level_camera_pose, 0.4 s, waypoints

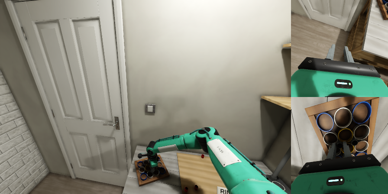R 51 798 549, 1 100 0, -25 0 97, 24. L -328 741 175, -1 73 68, 100 1 1, 30. Base. Camera 1604, 0 35 94, 100 0 0
R513699387501600500475500597024 L418685294499573568600501501030 B500500500

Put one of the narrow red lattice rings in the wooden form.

R520687383501600500479500598031
